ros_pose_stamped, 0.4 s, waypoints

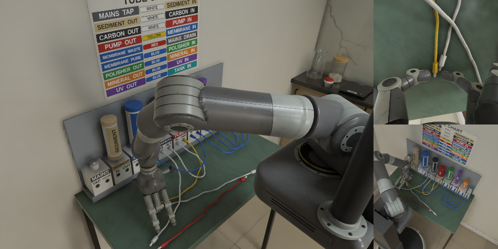R 499 278 878, -4 1 -100, -98 20 4, 21, tips 0 -23 157, 30 125 157, 0 21 160, -30 125 157. Base. Camera -139 623 1715, 65 -53 -55, -63 -78 0
pose: {position: {x: 0.4994, y: 0.2784, z: 0.8780}, orientation: {x: 0.632, y: -0.775, z: -0.014, w: 0.013}}
gripper: {position: 0.0207}
thumb: {thumb_x: 0.0000, thumb_y: -0.0230, thumb_z: 0.1575}
index: {index_x: 0.0303, index_y: 0.1248, index_z: 0.1569}
middle: {middle_x: 0.0000, middle_y: 0.0210, middle_z: 0.1603}
ring: {ring_x: -0.0303, ring_y: 0.1246, ring_z: 0.1569}
base: {forward: 0.0000, left: 0.0000, turn_left: 0.000}

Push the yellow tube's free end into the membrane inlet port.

pose: {position: {x: 0.5021, y: 0.2915, z: 0.8660}, orientation: {x: 0.632, y: -0.775, z: -0.015, w: 0.013}}
gripper: {position: 0.0202}
thumb: {thumb_x: 0.0000, thumb_y: -0.0234, thumb_z: 0.1584}
index: {index_x: 0.0303, index_y: 0.1249, index_z: 0.1571}
middle: {middle_x: 0.0000, middle_y: 0.0202, middle_z: 0.1603}
ring: {ring_x: -0.0303, ring_y: 0.1248, ring_z: 0.1567}
